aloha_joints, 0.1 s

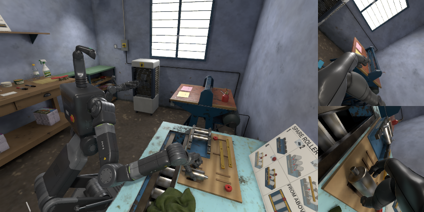R joints -25 44 71 96 74 -80 -76, 244 -695 50, 22 -45 -86, 90 44 0, 57, tips 15 10 124, 24 83 125, 6 83 125, -10 40 66, -22 39 60. L joints 21 -1 0 132 14 -57 87, 521 143 260, 65 -75 10, -76 -65 4, 96, tips 15 12 123, 21 -106 124, 4 -106 125, -13 -107 122, -28 -104 102. Torso joints 261. Base. Camera -271 -939 651, 65 64 -42, 71 -70 3
[0.358, -0.010, 0.001, 2.307, 0.252, -0.988, 1.527, 1.00, 0.015, 0.012, 0.123, 0.021, -0.106, 0.124, 0.004, -0.106, 0.125, -0.013, -0.107, 0.122, -0.028, -0.104, 0.102, -0.442, 0.774, 1.245, 1.671, 1.297, -1.392, -1.321, 0.60, 0.015, 0.010, 0.124, 0.024, 0.083, 0.125, 0.006, 0.083, 0.125, -0.010, 0.040, 0.066, -0.022, 0.039, 0.060, 0.261, 0.000, 0.000, 0.000]

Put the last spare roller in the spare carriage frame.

[0.360, -0.010, 0.001, 2.307, 0.251, -0.990, 1.527, 1.00, 0.015, 0.012, 0.123, 0.021, -0.106, 0.124, 0.004, -0.106, 0.125, -0.013, -0.107, 0.122, -0.028, -0.104, 0.102, -0.454, 0.758, 1.222, 1.660, 1.302, -1.351, -1.342, 0.51, 0.015, 0.015, 0.124, 0.024, 0.078, 0.125, 0.006, 0.078, 0.125, -0.010, 0.040, 0.065, -0.022, 0.039, 0.060, 0.261, 0.000, 0.000, 0.000]
